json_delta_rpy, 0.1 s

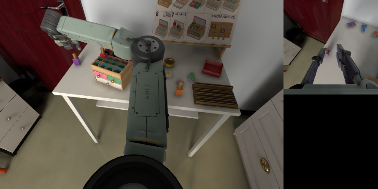R 942 241 143, 67 11 -73, 17 -99 1, 35. Base. Camera 232 -12 542, 63 -10 -77, -16 -99 0

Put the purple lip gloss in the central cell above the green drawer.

{"arm": {"position": {"x": 4.0, "y": 5.7, "z": -6.3}, "rotation": {"roll": 0.3, "pitch": -0.8, "yaw": 1.9}}}
